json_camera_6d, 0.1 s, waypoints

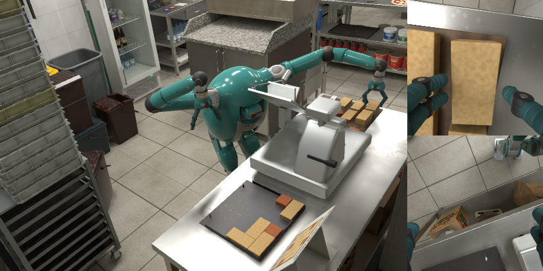R 11 -67 1761, 12 82 56, 87 -35 34, 126, tips 0 -75 146, 12 74 147, -12 74 147. L 996 -190 2081, 11 83 55, 79 27 -55, 62, tips 0 40 145, 12 -39 147, -12 -39 147. Base. Camera 1190, -12 -82 -56
{"right": {"position": [0.011, -0.067, 1.761], "rotation": [-0.476, -0.447, 0.757, 0.872, -0.354, 0.339], "gripper": 0.126, "thumb": [0.000, -0.075, 0.146], "index": [0.012, 0.074, 0.147], "middle": [-0.012, 0.074, 0.147]}, "left": {"position": [0.996, -0.190, 2.081], "rotation": [0.602, -0.499, 0.623, 0.791, 0.266, -0.551], "gripper": 0.062, "thumb": [0.000, 0.040, 0.145], "index": [0.012, -0.039, 0.147], "middle": [-0.012, -0.039, 0.147]}, "base": [0.000, 0.000, 0.000]}

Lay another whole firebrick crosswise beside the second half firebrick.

{"right": {"position": [0.011, -0.066, 1.761], "rotation": [-0.476, -0.447, 0.757, 0.872, -0.354, 0.339], "gripper": 0.126, "thumb": [0.000, -0.075, 0.146], "index": [0.012, 0.074, 0.147], "middle": [-0.012, 0.074, 0.147]}, "left": {"position": [0.998, -0.178, 2.089], "rotation": [0.602, -0.497, 0.625, 0.791, 0.264, -0.552], "gripper": 0.063, "thumb": [0.000, 0.041, 0.145], "index": [0.012, -0.039, 0.147], "middle": [-0.012, -0.040, 0.147]}, "base": [0.001, 0.000, 0.000]}
